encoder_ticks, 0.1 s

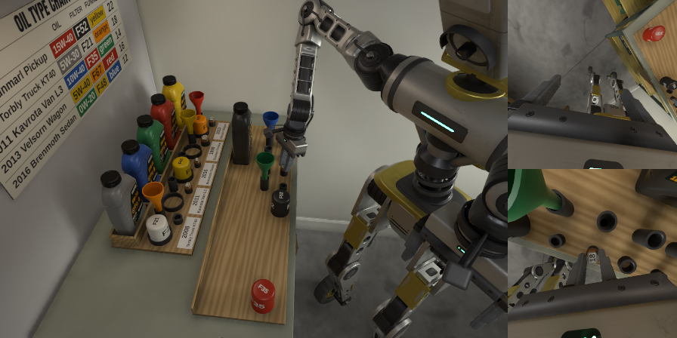R joints 48 102 -105 137 -143 43 62, 191 -370 51, 17 0 -99, -7 -100 -1, 23. L joints 108 59 -82 124 -69 104 -112, 333 216 354, 0 0 -100, 0 -100 0, 110. Torso joints 479. Base. Camera 690 278 812, -36 -62 -69, -86 50 0
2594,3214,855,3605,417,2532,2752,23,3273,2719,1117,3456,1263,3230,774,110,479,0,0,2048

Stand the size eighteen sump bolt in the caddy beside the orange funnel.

2590,3217,858,3607,416,2526,2730,0,3272,2719,1117,3456,1263,3230,773,110,479,0,0,2048
